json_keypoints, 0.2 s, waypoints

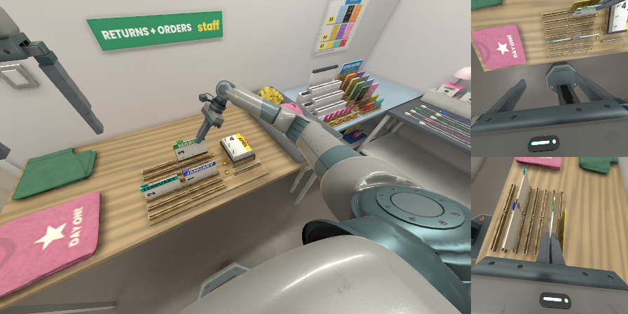R 698 -135 959, 0 62 -79, 100 -2 -1, 2. L 461 154 1279, 0 0 -100, 0 -100 0, 128. Base. Camera 126 -37 1463, 59 -31 -75, -46 -89 0
{"right": {"points": [697.3, -208.8, 1053.1, 686.3, -134.7, 958.7, 708.8, -135.0, 958.5]}, "left": {"points": [461.4, 154.3, 1399.5, 461.1, 80.5, 1279.4, 461.1, 228.5, 1279.6]}, "base": [0.0, 0.0, 0.000]}

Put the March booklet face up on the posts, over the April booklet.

{"right": {"points": [696.4, -215.9, 1110.1, 686.1, -135.7, 1020.9, 705.9, -137.1, 1019.4]}, "left": {"points": [461.6, 154.6, 1399.3, 461.4, 80.7, 1279.2, 461.4, 228.7, 1279.4]}}
